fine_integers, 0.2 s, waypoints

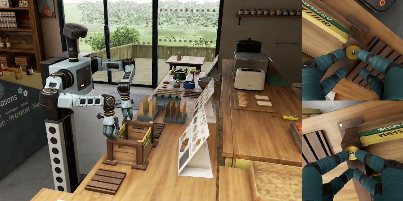R 417 -290 955, 8 -2 -100, 23 97 0, 8, tips 17 -12 129, 19 12 129, -19 6 130, -19 -4 130. L 420 -19 955, 7 4 -100, -54 84 0, 18, tips 19 14 128, 19 -20 130, -19 -19 130, -19 19 131. Base. Camera 949 -1544 1676, -22 91 -35, 97 24 0
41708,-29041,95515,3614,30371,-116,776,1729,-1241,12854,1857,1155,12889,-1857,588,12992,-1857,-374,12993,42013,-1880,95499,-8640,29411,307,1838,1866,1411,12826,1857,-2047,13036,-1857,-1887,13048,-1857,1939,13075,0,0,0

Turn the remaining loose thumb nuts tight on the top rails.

41797,-29212,95224,3720,30337,-181,0,1865,484,12028,1857,-1674,11168,-1857,-2510,10792,-1857,2719,10694,42051,-1759,95072,-8583,29396,355,3837,1816,2960,13224,1857,-2471,13124,-1857,-2211,13059,-1857,2293,13100,-5,6,4
